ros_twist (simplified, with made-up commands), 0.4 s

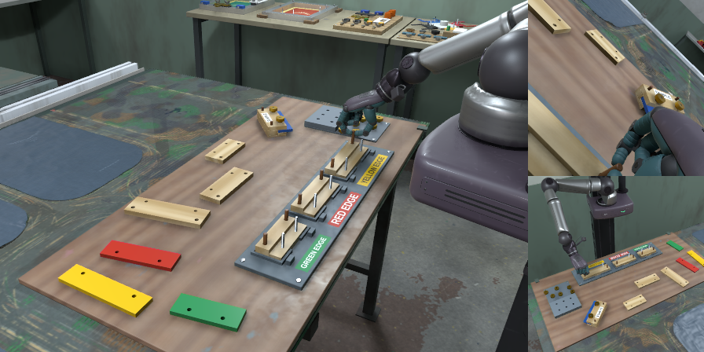R 470 -258 51, 8 4 -100, 91 39 9, 0, tips 18 35 106, 19 54 108, 6 45 63, -10 42 56, -22 41 51. Base. Camera -96 808 602, 55 -67 -50, -77 -64 1

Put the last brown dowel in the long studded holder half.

twist: {linear: {x: 0.001, y: -0.002, z: 0.001}, angular: {x: 0.00, y: 0.00, z: 0.00}}
gripper: {position: 0.012}
thumb: {thumb_x: 0.000, thumb_y: -0.015, thumb_z: 0.003}
index: {index_x: -0.003, index_y: 0.026, index_z: -0.002}
middle: {middle_x: 0.000, middle_y: 0.001, middle_z: 0.016}
ring: {ring_x: 0.001, ring_y: -0.005, ring_z: 0.011}
little: {little_x: -0.001, little_y: -0.002, little_z: 0.007}
cmd_vel: {linear: {x: 0.000, y: 0.000}, angular: {z: 0.000}}
